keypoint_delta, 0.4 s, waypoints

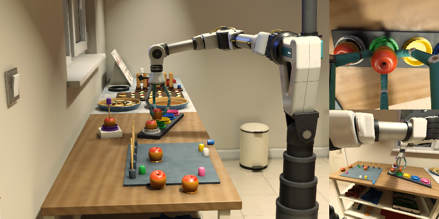R -43 486 2095, 0 100 0, 70 0 71, 50, tips 0 -32 199, 28 16 200, -26 15 199. Base. Camera 1379, 0 22 98, 100 1 0

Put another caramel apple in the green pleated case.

R499521499511499511491499490t500509498i488492497m508494498 B500500500
